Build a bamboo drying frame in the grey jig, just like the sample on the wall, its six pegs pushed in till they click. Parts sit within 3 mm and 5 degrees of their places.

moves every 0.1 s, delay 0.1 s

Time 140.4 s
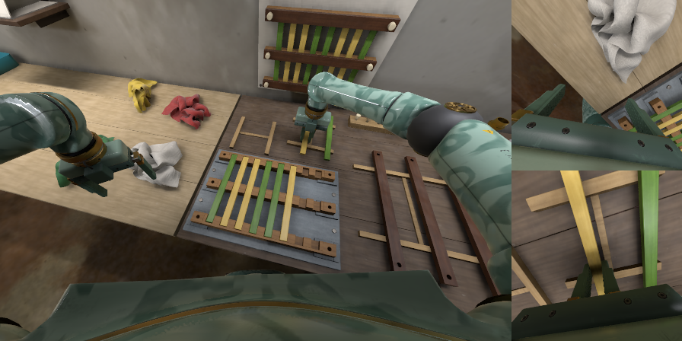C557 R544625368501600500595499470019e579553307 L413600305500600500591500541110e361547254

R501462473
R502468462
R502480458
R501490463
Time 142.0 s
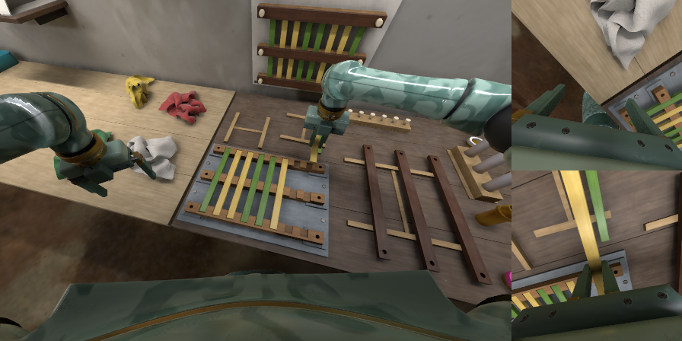C557 R545608346501600500595499470019e597543301 L413600306500600500591500541110e359547256

hold
hold
hold
hold
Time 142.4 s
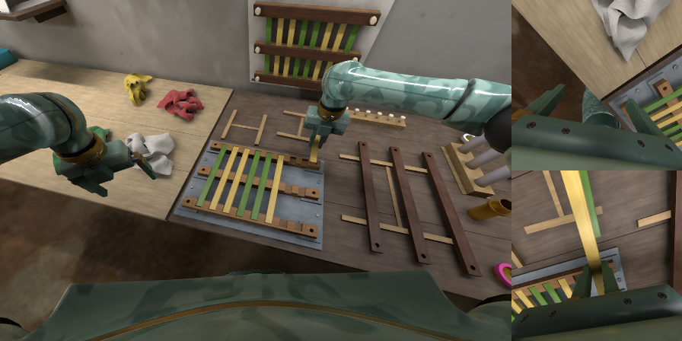C557 R545608346501600500595499470019e599543298 L413600305500600500591500541110e362547254

hold
hold
hold
R496500493
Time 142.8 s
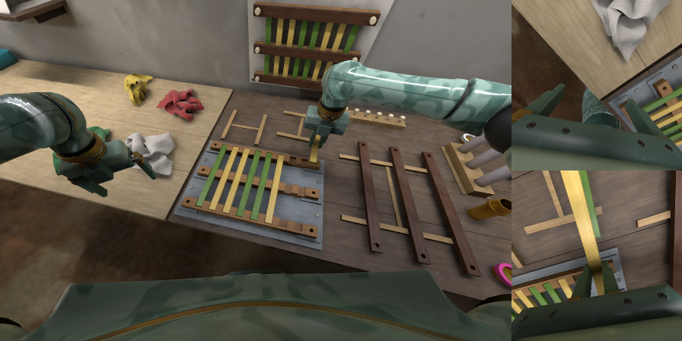C557 R545608346501600500595499470019e599543299 L413600305500600500591500541110e361547254

R492500484
R484502472500499500500
R476503461500498500500
R471504452500498500500
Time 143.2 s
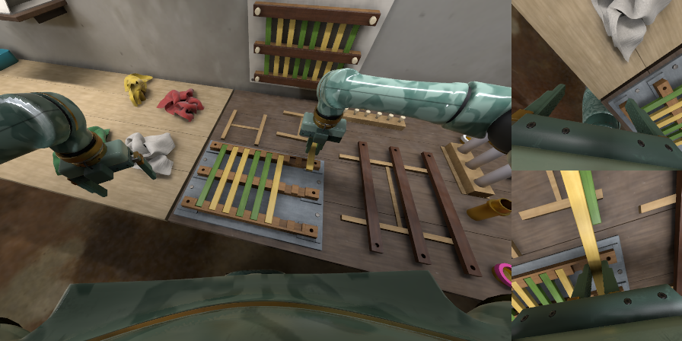C557 R540609337501600500596499471019e600543298 L413600305500600500591500541110e361547254

R470504448499498500500
R470504448499498500500
R470504450499498500500
R474504456499498501500
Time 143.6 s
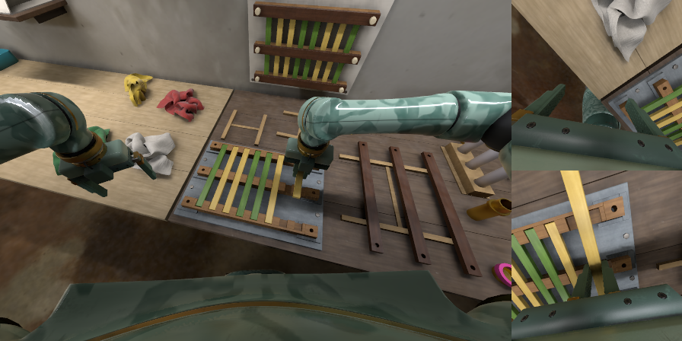C557 R527611316502600500596499474019e597543300 L413600305500600500591500541110e361547254

R479505464
R486509476500499500500
R492511486500499500500
R496508494
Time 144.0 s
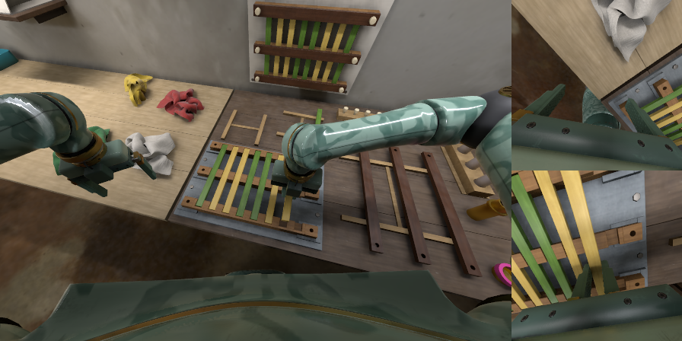C557 R519615302501600500597499476019e590545304 L413600305500600500591500541110e361547254

R499504498
hold
hold
R500500499
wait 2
R500499500
